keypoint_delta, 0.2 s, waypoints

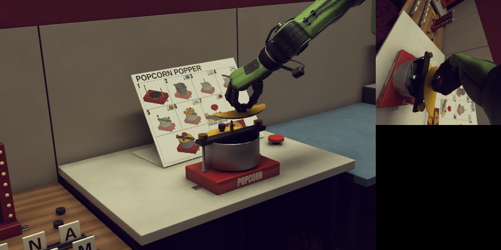R 132 319 1253, -5 85 52, -99 3 -14, 13, tips 15 31 124, 24 59 126, 6 59 125, -10 43 56. Base. Camera 528, -1 28 96, 100 5 0

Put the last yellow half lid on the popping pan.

R504513486474501496499500495t502511497i498493498m500495498r500500500 B500500500
